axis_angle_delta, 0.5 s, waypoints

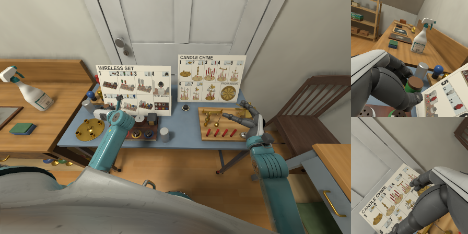R 492 -120 261, 61 79 -6, 79 -61 -6, 96, tips 15 -12 123, 21 106 124, 4 106 125. L 422 481 150, 73 46 -51, 52 -85 -3, 23, tips 16 -28 124, 22 -66 125, 4 -66 125. Base. Camera 122 21 626, 58 17 -80, 28 -96 0

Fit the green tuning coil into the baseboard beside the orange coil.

right position: 0.0 0.0 0.0
left position: 0.0 0.2 -0.9; rotation: -0.12 0.24 0.97 2.0; gripper: 0.9; thumb: 0.2 -2.0 -0.6; index: -0.1 1.3 -0.4; middle: 0.1 0.7 -0.2
base: 0.0 0.0 0.0
